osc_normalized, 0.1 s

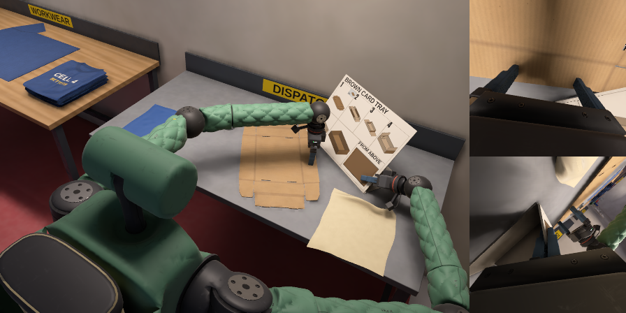R 914 -299 45, 25 86 -44, -73 47 50, 3. L 958 -53 23, 1 0 -100, 90 43 1, 110. Base. Camera -247 -439 1054, 64 41 -65, 55 -83 2

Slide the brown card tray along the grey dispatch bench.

[0.001, 0.008, 0.000, 0.000, 0.000, 0.000, 1.00, 0.000, 0.000, 0.000, 0.000, 0.001, 0.018, -1.00, 0.000, 0.000, 0.000]
